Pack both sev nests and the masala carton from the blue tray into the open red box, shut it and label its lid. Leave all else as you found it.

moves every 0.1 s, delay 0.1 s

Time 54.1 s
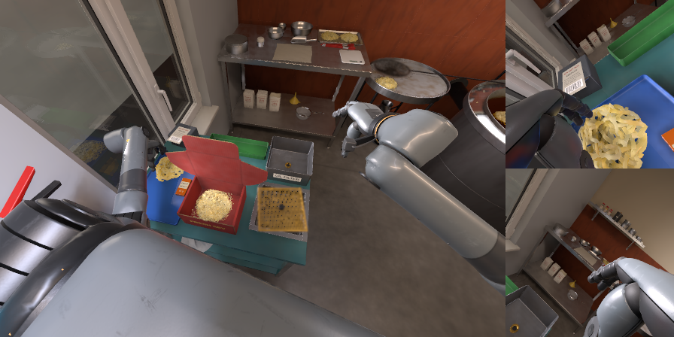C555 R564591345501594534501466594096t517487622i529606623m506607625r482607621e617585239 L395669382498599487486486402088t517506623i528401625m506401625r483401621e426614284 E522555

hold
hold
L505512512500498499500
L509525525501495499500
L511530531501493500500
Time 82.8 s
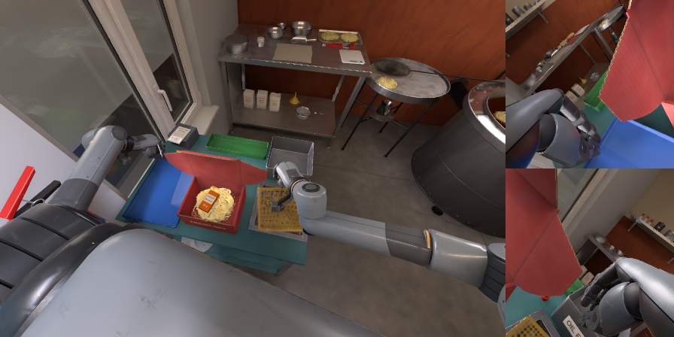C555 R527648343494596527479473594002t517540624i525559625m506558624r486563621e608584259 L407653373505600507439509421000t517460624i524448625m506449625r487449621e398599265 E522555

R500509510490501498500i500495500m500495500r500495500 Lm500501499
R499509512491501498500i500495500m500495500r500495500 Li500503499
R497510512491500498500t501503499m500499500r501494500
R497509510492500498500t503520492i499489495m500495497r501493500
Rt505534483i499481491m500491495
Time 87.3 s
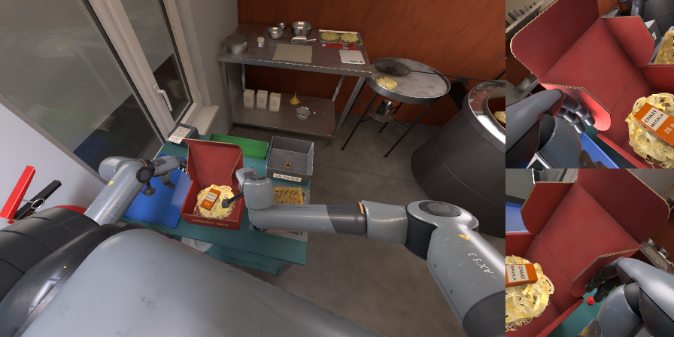C555 R495651336497600509475491596063t516507623i527590624m506585626r484584621e586586276 L431651346506600507443509418060t517490624i527412624m506416625r484416621e403601236 E522555

R511493504500501507500t500501500i500501498m500501499 L490494506498499493500
R510493505501502508500i500499499 L492492508498499492500i500499500
R510492506501502508500i500497500m500499500 L493491509499498492500i500501500
R509491506501502509500t501501501i500496500m500499500 L494491509499498492500i500503501
R508491507501502509500i500496501 L495491509498498492500i500504501
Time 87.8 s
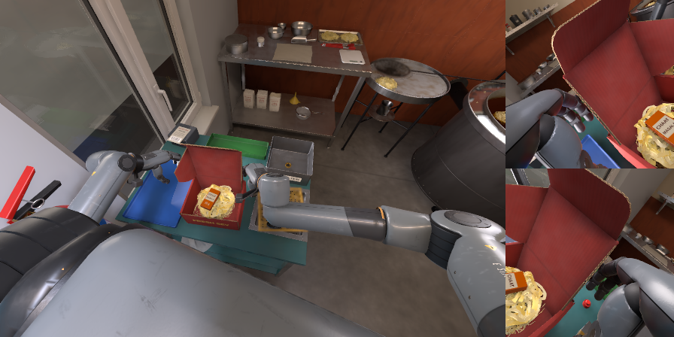C555 R500646338483598511479486597062t516508623i527588623m506585625r484584621e594586271 L427647350519598504447514416061t517491624i528410623m506416625r484415621e401600240 E522555

R508492508501502508500i500497502 L496490510498498492500i500505501
R506492508501502508500i500498502e508499494 L497492510498498492500
R504492509501501508500 L499493509499499492500
R503493509502501507500 L500493509499499493500
R502495508502501506500 L501493509499499493500
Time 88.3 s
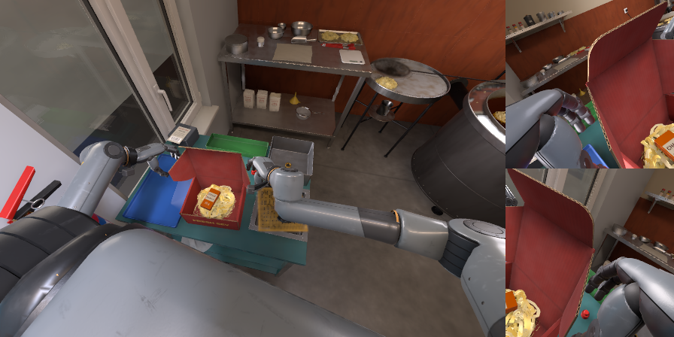C555 R502642343469594513484481597059t517509624i527585625m506585625r484584621e598587267 L427642355533594502452519414059t517491624i527415624m506416625r484415621e400601246 E522555

R501495508501501506500 L503493508499499493500
R500494509501501507500 L503494508499499494500
R500494510502501507500 L504494509499499494500
R500495510502501507500 L504494509499499493500
R499495509502501507500 L504494509500499493500
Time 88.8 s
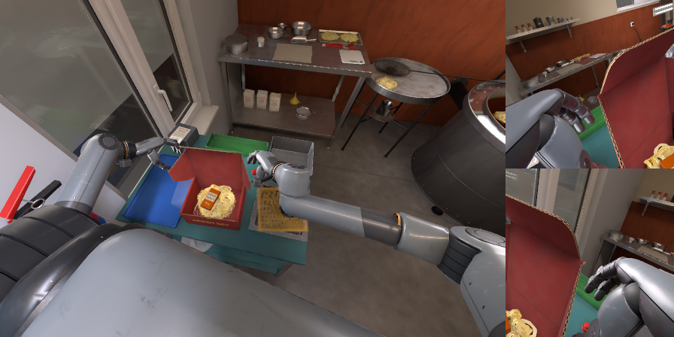C555 R502639348458589516488477597059t517509624i527585625m506585625r484584621e598589265 L429639360545589501456523413059t517491624i527415624m506416625r484415621e401603251 E522555

R498495508501501506500 L504496507500499493500
R492497507501501505500 L510498503499499494500
R478499505501501504500 L522500497
R469502499e479511507 L528502490500500499500
R471501491e483508505 L524501482
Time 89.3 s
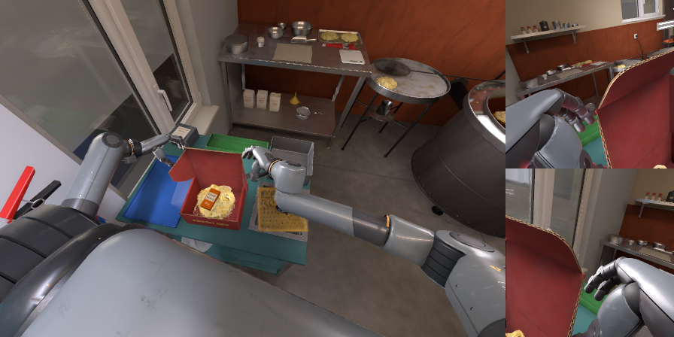C555 R494638351451585518492475596059t517509624i527585625m506585625r484584621e592594265 L437638360552586501459526412059t517491624i527415624m506416625r484415621e403605250 E522555

R478500484502500500500e489510498 L515500477501500500500
R487500478505500499500 L506500475504499501500
R493502476508500499500 L500501474506499501500
R496507476510500499500 L497506475508499501500
R496512478511500498500i500499500 L497511477508499502500
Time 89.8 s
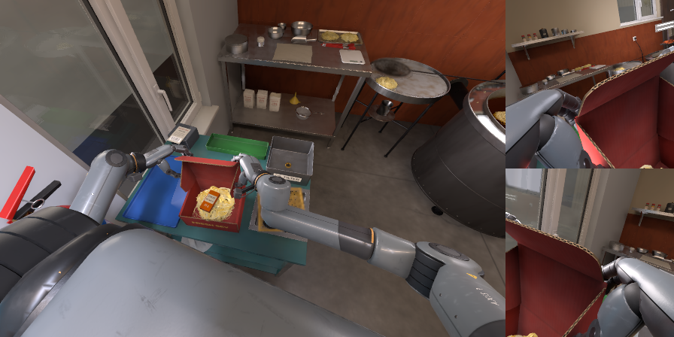C555 R487639341453584527491465593060t516509624i527585625m506585625r484584621e589603258 L440639348551586509460532414059t516491624i527415624m506416625r484415621e408605235 E522555

R496516480511500498500 L497515480508499502500
R497518482510500498500 L497516482508499502500t501500499
R497518482510500499500i500498500e493517473 L496516482508499502500
R503516487508500499500t501495500i500503500m500505500r500505500e498510479 L497513484507499501500t501500500
R518509498502500498500t501488500i501510500m500510500r499511500 L498507491
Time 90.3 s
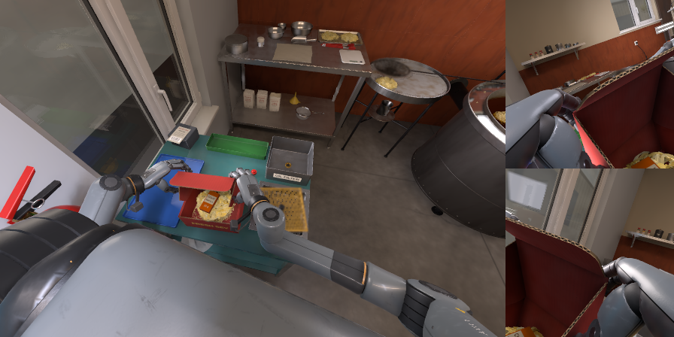C555 R486647332456579543490448585061t517508624i527586625m506586625r484585621e585612244 L439646338547585523460544419059t516491623i527414624m506416625r484415621e416604222 E522555

R532502509498500497500t501481499i501513500m500515500r499514500 Li500501501
R536498514496500497500i501511500r499511500 Lt501500500i500503501
R530491511494500496500t500495500
R516473501490499495500i500501500e528465529
R503458492485499494500t499503501e526454541 Li500503500
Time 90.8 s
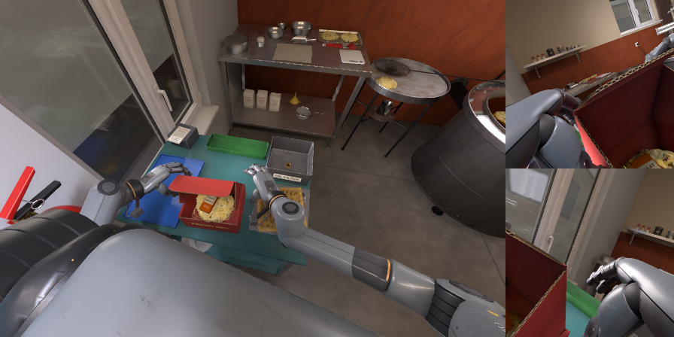C555 R501642336461585535487457589092t517491623i528600625m506600625r483600621e598602249 L438647338547585523461544419060t517492623i527415625m506416625r484415621e416604222 E522555

R495451486482498492500e517450544 Lt501499500
R490449483482498492500e508450543 Li500503500
R489448481482498492500 Li500503500
R491455483484498493500 Li500504500
R494475490491498495500
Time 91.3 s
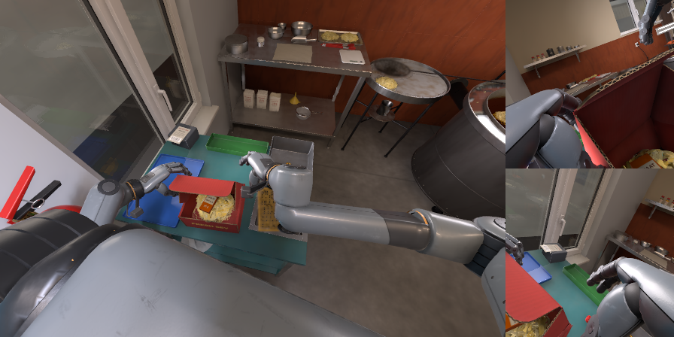C555 R497617326471596505480489597091t517493624i528600625m506600625r483600621e603577269 L439647338548585523461544419060t517492623i527415625m506416625r484415621e416604222 E522555

R498492497
Li500504499
Lt500498500
R493500500 Lt500498501
R474501498498500501500
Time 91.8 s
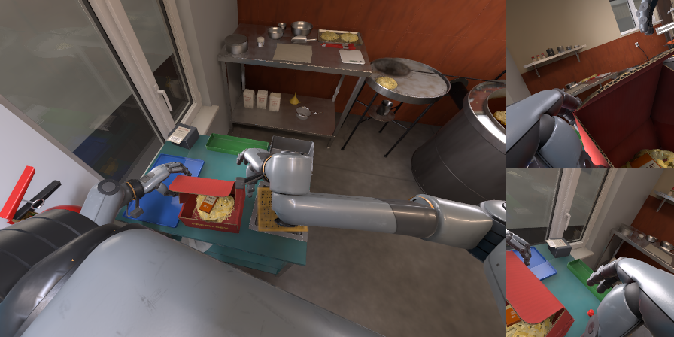C555 R496615326473596503479491597091t517493624i528600625m506600625r483600621e601576272 L438647338547585523461544419059t517491623i527416624m506416625r484415621e416604222 E522555

R459502497496499502500e467505522 Li500503500
R453503497496499502500e464504522
R454503497496500502500e462505519 Lt500499500
R455502497496500502500e460505517 Li500502501
R455502497496500502500
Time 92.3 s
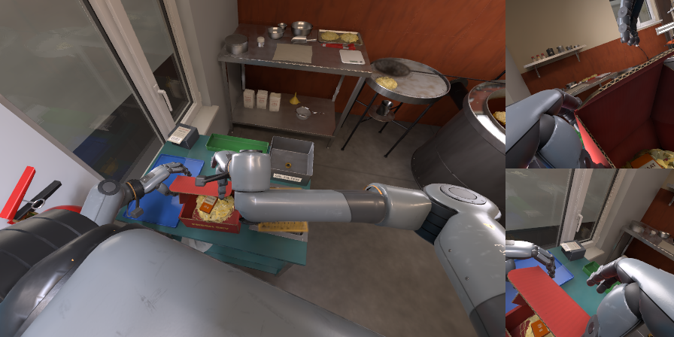C555 R472617324470595495479499598090t517493624i528600625m506600625r483600621e582579283 L439647338547585523461544419058t517490624i527416624m506416625r484415621e416604222 E522555

R455503496497499502500 Lt500499499
R461510497497499502500
R474525498 Lt501500499
R487532496e488512496 L497504506499501500500t501505500i500497500m500495500r500496500
R496525490503500501500 L489514522498502500500t501512500i501490500m500490500r499490500
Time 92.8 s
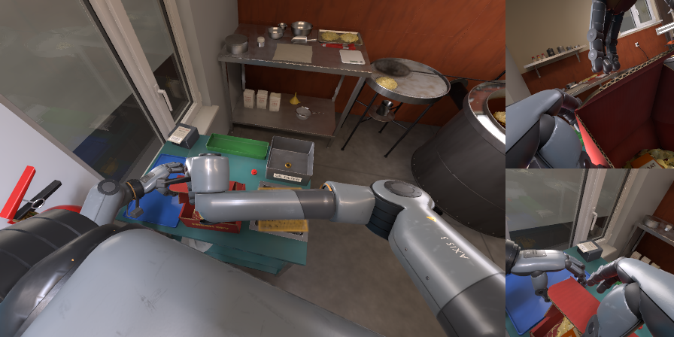C555 R455625322468594490478503597090t517493624i528600625m506600625r483600621e566583285 L438648339548585523460544419059t517491623i527416625m506415625r484414621e416605223 E522555

R499518485506500500500 L486522535496506500500t501518500i501485500m500486500r499487500
R498518481507500499500m500499500 L491525536493513501500t500513500r499490500
R497521480507501499500 L499526531491519501500t500505500
R497523479507500499500 L505526527491523501500t499499500
R498524479507500499500m500499500e496511493 L510525523491525501500i500501500
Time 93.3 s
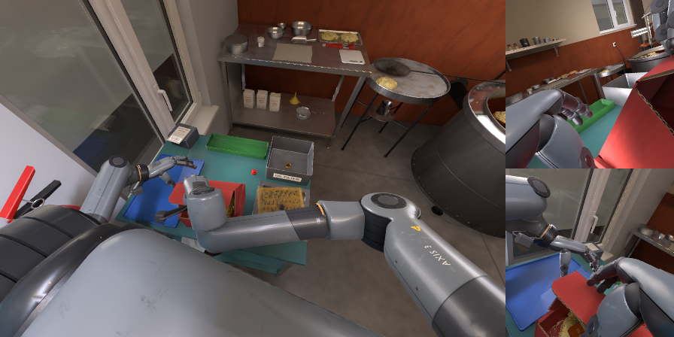C555 R453635313469595503478490597090t517493624i528600625m506600625r483600621e565590281 L435661354550587498439534429089t517507624i528401625m506401625r483401621e407608255 E522555

R499525481506500499500 L512526519490525501500t500499500
R499524483506500499500 L512529512491521501500
R500523485506500499500 L513537499495511501500
R500519488505500499500r500499499 L512538490
L507522491
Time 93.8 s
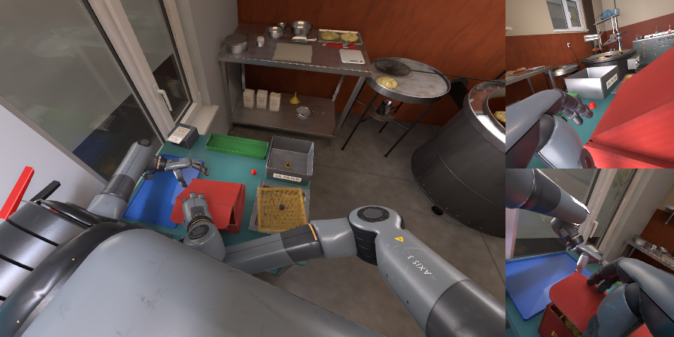C555 R452646304470594515478478595090t517493624i528600625m506600624r483600621e562595276 L441679356545585473420526446088t517506624i528402625m506401625r483401621e413608280 E522555

R501503497
R501501500
Rr500500501 L500501500500500500500
hold
hold
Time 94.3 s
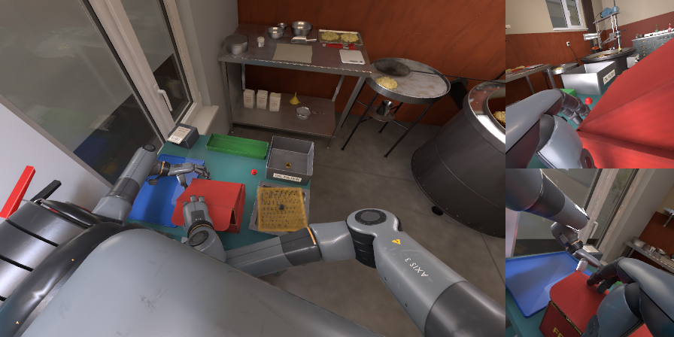C555 R452647304471594515478478595090t517493624i528600625m506599624r483599621e562596277 L442680356545585474420526446088t517506624i528402625m506401625r483401621e413609280 E522555

R502504507501500499500r500501500 L499499496
R504509513503500500500e501497502 L498499493500499500500
R505515513510501502500m500501500 L499500494
R507519511518504504500
R509519511522507507500m500510501
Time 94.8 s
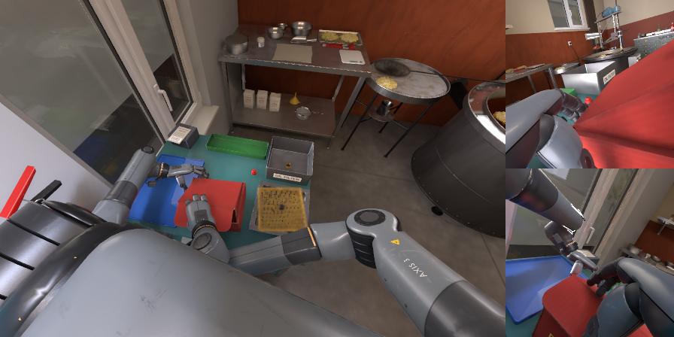C555 R453651308468590530480463591085t517493624i528600625m506589624r483600621e562597275 L441680355545586475421526444090t517506624i529398624m506401625r483401621e413609278 E522555

R510516513522508509500m500515501e497524477
R508513514517505508500m500510500e498523476 Li500504501
R506512518509503505500e499515483 Li500504501
R504512528494500500500t500505501i500497501m500499500r500495500 Li500505501
R502511535482496495500t499512502i499493501m500496500r500498501
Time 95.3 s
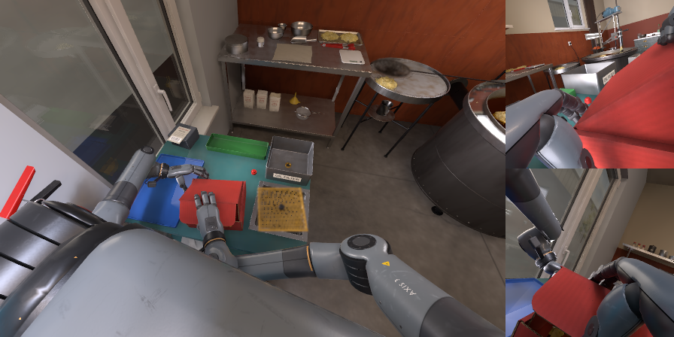C555 R456658318464579550491444582096t518488622i529603624m506605625r482602620e560605267 L441680354546585475421526445089t517506624i529399625m506401625r483401621e413609278 E522555

R499511530479493492500t499521504i499488502m500493500r500496501
R497511518482493490500t499522504i499487503m500493501r500496501 Li500505500
R496511506488494491500t499514503i499490502m500495501e494497503
R496509499495496493500t499502500i500496500r500499500e494504496
R496507494497497494500t499497499i500499500m500501500e494505495
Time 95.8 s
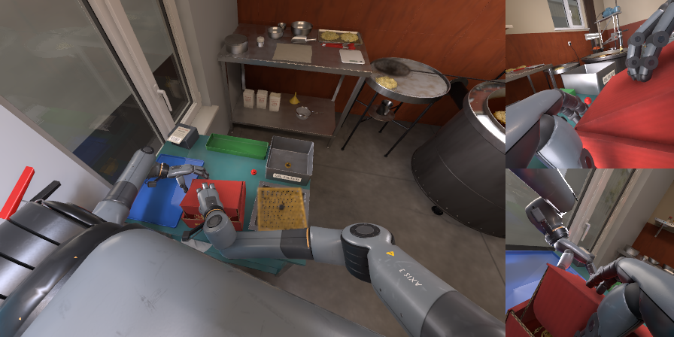C555 R455663325473593526476468592078t517502626i528595626m506598625r483598621e559602270 L441680354546585475421526445088t517506624i528402624m506401625r483401621e412609277 E522555

R495504493496497495500t499497499e494503497 Li500504501
R496502495497498497500t499498499i501500500 Li500503501
Ri500499500m500501500 Li500502501
R498501498499499499500t499500500i500499500m500501500 Li500501501
Rm500501500
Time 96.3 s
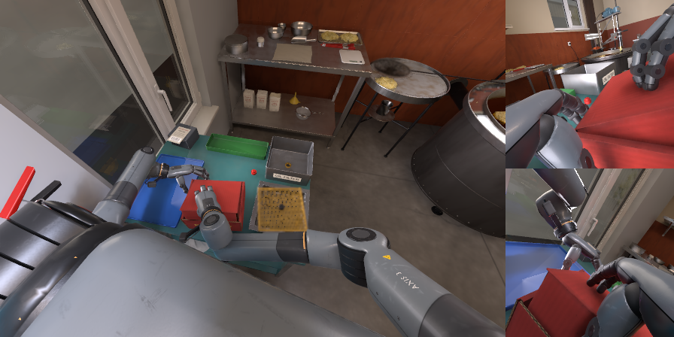C555 R455664323477595522473472592087t517496624i528598625m506601625r483598621e558603270 L441680354546585475421526445087t517506624i528403625m506401625r483401621e412609277 E522555

Li500500501
R499501499499499499500t501500500i500499500
R497503497497498495500e494502498
R495506494494497491500e488504496 Li500500499
R494509493494497490500m500499500e485502498
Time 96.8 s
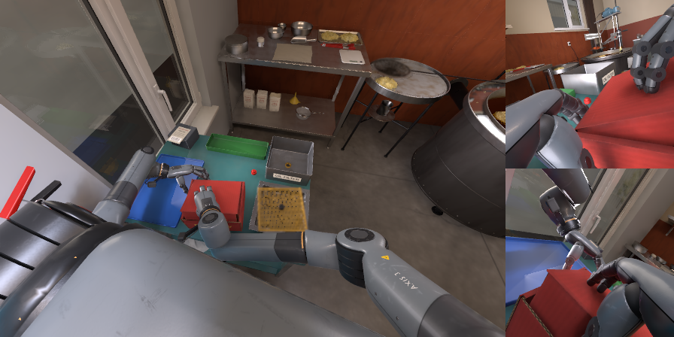C555 R454666322483597518470478593088t517496624i528599624m506602625r483598621e555604269 L441680354545585474421526445087t517506624i528403626m506401625r483401621e412609277 E522555

R495510494495498491500t500498500i500501501m500498500r500502500 L498497501
R497510495497499492500 L492481508500496500500
R498509496499499494500m500497500e489503495 L485464516501492500500t500497500m500503500r500503500
R499508498500499496500m500496500e492504494 L480462521505489500500t500492500m500508500r501508500
R499507498500500497500 L477468523510488499500t500489500m500512500r501512500
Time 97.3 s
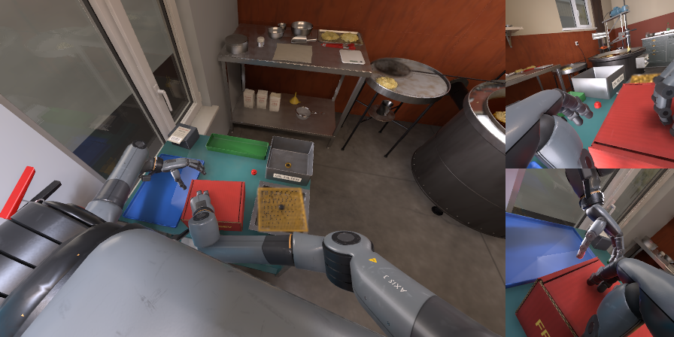C555 R453671320495599514465485593091t517494624i528600625m506601624r483600621e549605267 L436669360547586482426527438082t517502624i528402625m506404625r483404621e408607274 E522555

R500505499 L474473525513487498500t500489500m500512500r501512500
R501501500499499499500m500496501 L474475526513487499500t500489500m500512500r501512500
R504483502496493499500i500499499m500495501 L474476527513487499500t500489500m500512500r501512500
R509463504494486499500t500502500i500498500m500494501r500498500 L474476527513487499500t500490500m500512500r501512500
R517453509494483498500t500504500i500496500m500494500r500496500e535474527 L474475526513487499500t500491500m500511500r501510500
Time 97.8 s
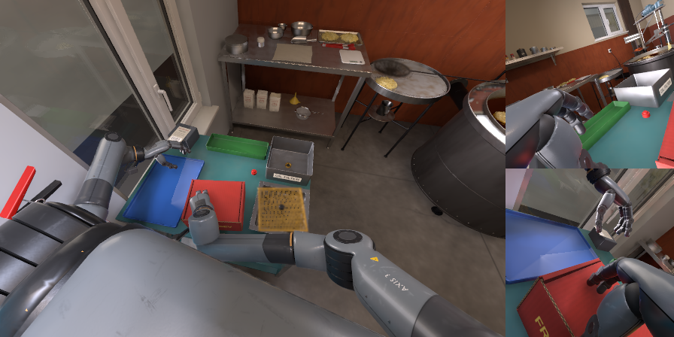C555 R455664320496599510456490589088t517494624i528599625m506598625r483599621e555602271 L422655376550585515443545431056t517485624i528402625m506424625r485424621e408607272 E522555

R525455512494483496500i500495500m500495500r500496500e535468528 L475475526513487499500t500491500m500505500r500505500
R529457514494483495500t500503500m500496500r500496500e535463526 L475476526513487500500t500502500i500503501m500501500r499494500
R531458515495483495500t500503500i500497500r500496500 L475477526513487500500t500498499i499507500m500502499r499494500
R531458516495483495500t500503500i500498500 L474476526514487499500t500498500i500505500m500502500r500503500
R531459516495483495500t500501500i500499500m500499500 L474476526514487499500i499508500r500505500
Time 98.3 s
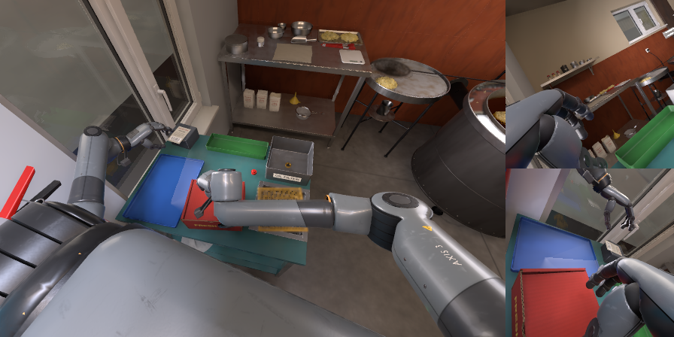C555 R470641327503600500430502571076t517500624i528593625m506592625r483593621e572583283 L408641391544577546461563433044t517480624i528408625m506430624r485424621e409608274 E522555

R532459516495483494500t500512501i500493501m500496500 L475476526513487499500t499497500i499511500r500505500
R532459515495483494500t499500500i500500499m500499500 L476477527513487499500i499511500r500502500
R532459515495483495500t500510500i500495500m500497500 L476477527513487500500i499510500
R532459516495483495500t500496499i500503499m500502500 L477478525512487500500t500499500i499511500
R532459516495483495500i500502500 L486486515508492500500i500501500
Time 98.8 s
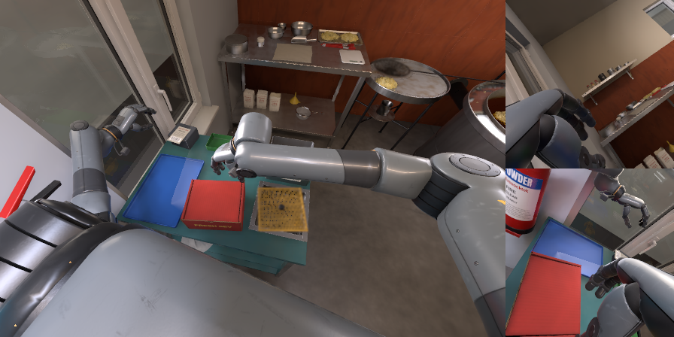C555 R487620335514599495412515545065t517507624i527589625m506589625r483593621e583562288 L394627407531562572477578442033t516477624i526423625m506431625r485430621e413608283 E522555

R529461514496484495500 L496496505503497500500t501493498i500501499m500502499
R518475508497490497500 Lt500499500i500505500m500499500
R507490502 Lt500497500i500506500m500501500
Lt500495499i499507499m500501500
R500499501500500499500 Lt500502500i500502500m500499500
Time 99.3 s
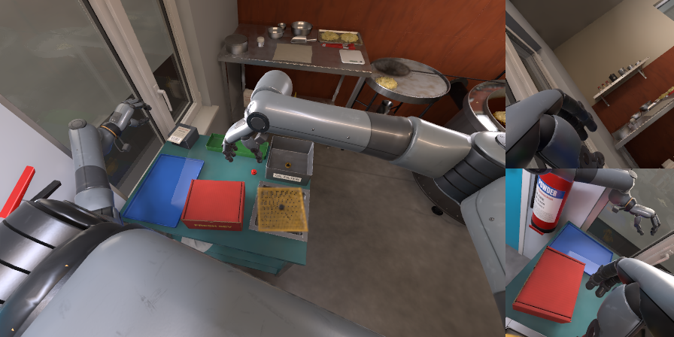C555 R496609339519598493407520530073t517502624i528592625m506592625r483593621e585555288 L393626408529560574478580444025t517472623i526430625m506432624r485430621e414608284 E522555

Li500501500m500499500
hold
hold
R500503499 L500502499e497502499
R500508499e501505500 L500507499e497507499
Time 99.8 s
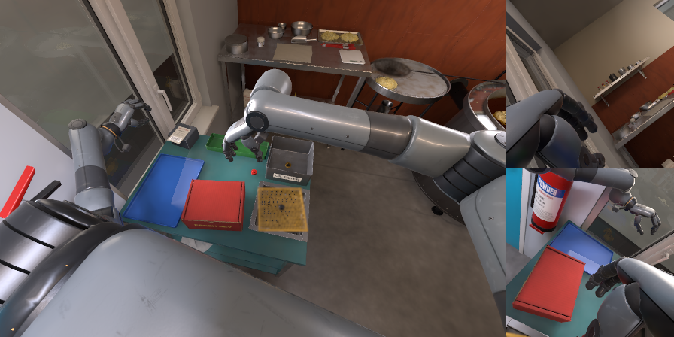C555 R496609339520598493407521530073t517502624i528592625m506592625r483593621e584555288 L393626408529560574478580444028t517475623i526430625m506431624r485430621e413608283 E522555

R500514500e501511500 L499514500e499514500
R500518501e501518500 L500519500e500519500
R500524501e500522500 L500524501e501521501
R501526500e500524500 L500526500e501521502
R501525499e501523499 L500525500e501521501
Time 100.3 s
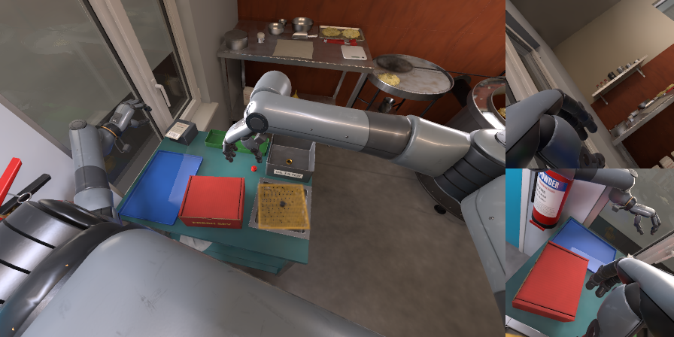C555 R496611339520598493407521530073t517502624i528592625m506592625r483593621e585555288 L393628408529560574478580444028t517475623i526430625m506431624r485430621e414608284 E522555

R500522499e500522500 L501521500e500521500
R500520500e500521500 L500520500e500521500
R500520500e500521500 L500520499e500521500
R500519500e500520500 L500520500e500521500
R500520500e500520500 L500520500e500521500
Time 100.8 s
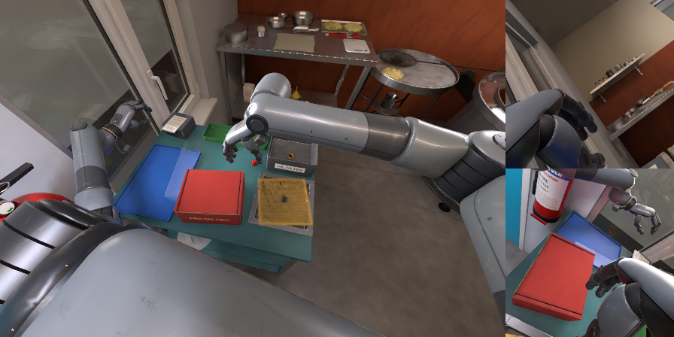C555 R496611339520598493407521530073t517502624i528592625m506592625r483593621e585555288 L393628408529560574478580444028t517475623i526430625m506431624r485430621e414608284 E522555

R500521500e500521500 L500520500e500521500
R500521499e501521500 L500520500e500521500
R500520499e501521500 L501521500e500521500
R500520500e500521500 L500520500e500521499
R500522500e500522500 L500521499e500521500
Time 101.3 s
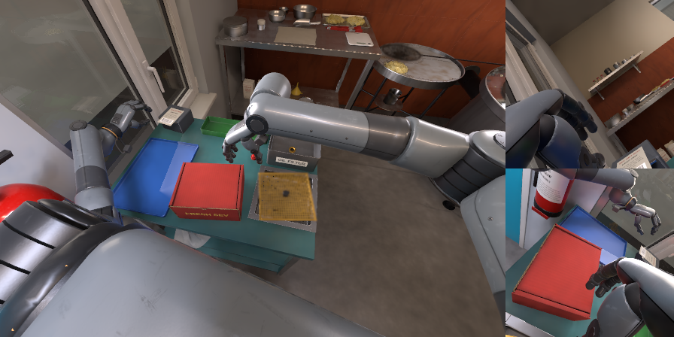C555 R496611339520598493407521530073t517502624i528592625m506592625r483593621e584555289 L393628408529560574478580444028t517475623i526430625m506431624r485430621e414608284 E522555

R500520500e500520500 L500520499e500521499
R500520500e501520500 L500521500e500521500
R501520500e501521500 L500520500e500521500
R501519500e501520500 L500518500e499521499
R500513500e501517500 L500513500e498519498
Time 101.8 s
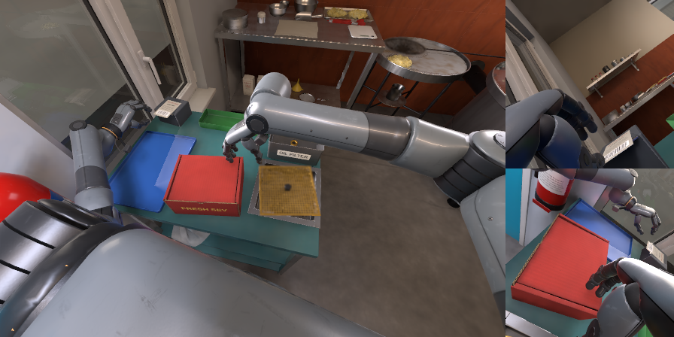C555 R496611339520598493407521530073t517502624i528592625m506592625r483593621e585555288 L393628408529560574478580444028t517475623i526430625m506431624r485430621e413608284 E522555

R500507499 L500507500e499512499
R500502499
hold
hold
hold
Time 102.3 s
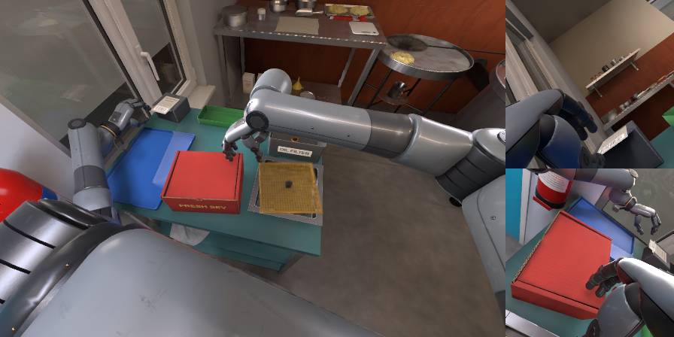C555 R496609339520598494407521530073t517502624i528592625m506592625r483593621e585554289 L393626408529560574478580444028t517475623i526430625m506431624r485430621e413607284 E522555

L504514511505501498500
L509525522508501496500
L513521527506501497500
L512510526
L509502521
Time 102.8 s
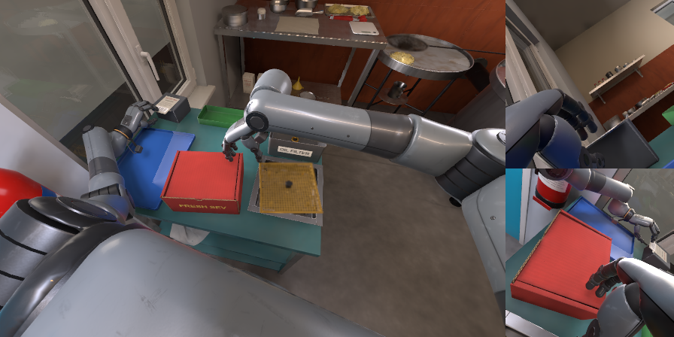C555 R496609339520598493407521530073t517502624i528592625m506592625r483593621e585554288 L397634418532553579481585451028t517475623i526430625m506431624r485430621e418601299 E522555

L507500515
L504500508
hold
hold
R500500500 Lt500498500i500503500m500503500r500503500
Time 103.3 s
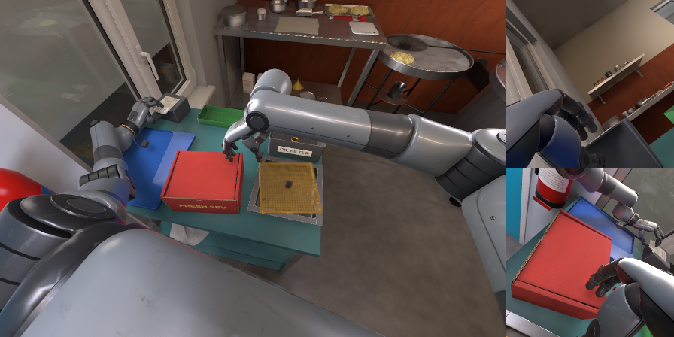C555 R496609339520598493407521530073t517502624i528592625m506592625r483593621e585554288 L399634423532553579480585451028t517475623i526430625m506431624r485430621e418597305 E522555

Lt500496500i500505500m500505500r500505500
Lr500505500
Lt500497500i500505500m500505500r500505500
Lt500497500i500505500m500505500r500505500
Li500505500m500505500r500505500
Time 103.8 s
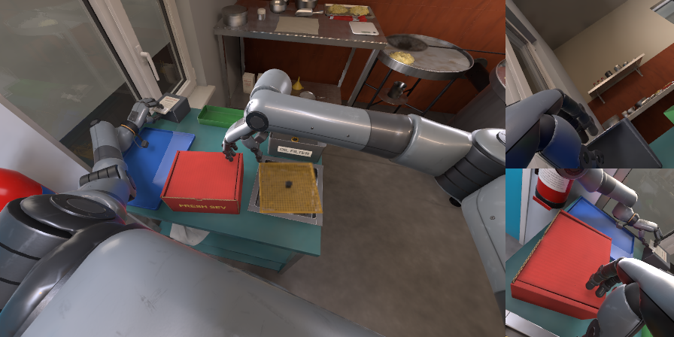C555 R496609339520598493407521530073t517502624i528592625m506592625r483593621e585554289 L399634423532553579480585451017t517471623i525437625m506438625r486437621e418597305 E522555

Lt500497500i499505500m500505500r500505500
L500500500t500497501i499506500m500500499r500505500
Lt500497501i500501500m500499500r500505500
Lt500496500r500505500
Lt500494499i500499499m500499500r500501500
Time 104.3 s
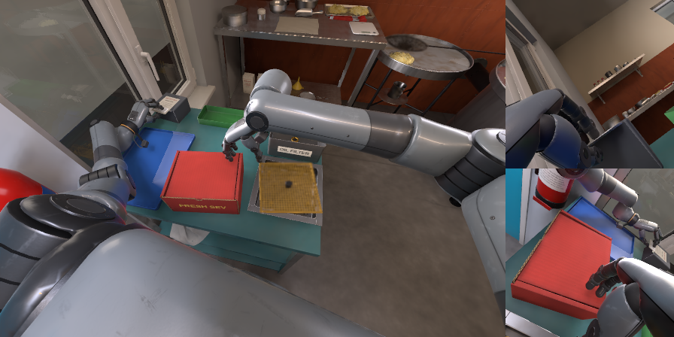C555 R496609339520598493407521530073t517502624i528592625m506592625r483593621e584554289 L399633423532553579480585451011t517467624i525440625m506439625r487443622e418597305 E522555

Lt500494500
Lt500495500r500500499
Lt500496500
Lt500498499i500501500r500502499
Lt501494498i500504499m500502500r500502499
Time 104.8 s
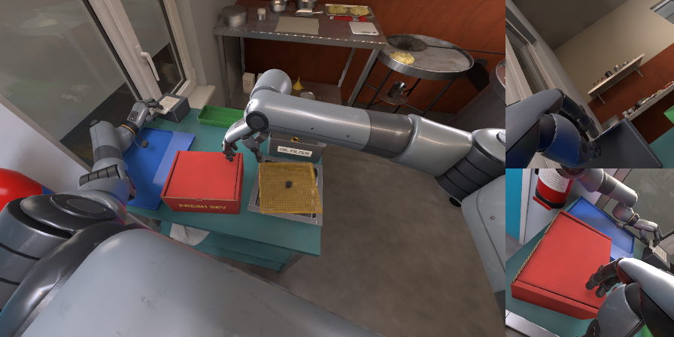C555 R496609339520598493407521530073t517502624i528592625m506592625r483593621e585554289 L399634423532553579480585451005t517461624i525439625m506438624r486442621e418597305 E522555

hold
Li500504499
hold
Lt500496498i500505498m500502499
Lt500494498
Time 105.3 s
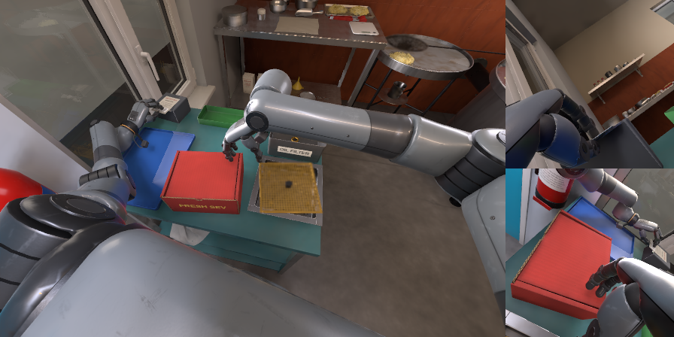C555 R496609339520598493407521530073t517502624i528592625m506592625r483593621e584554289 L399634423532553579480585451001t517458623i525441625m506440624r486442621e418597305 E522555

Li500506498m500503499
R500497500e500496500 L500498500t501493498e499495501
R500491500e500490500 L500492500t501493497i499507498m500503499r500502499e499489501
R500484500e500484500 L500485500t501492497r500503499e499483501
R500479500e500480500 L500479499e500481499
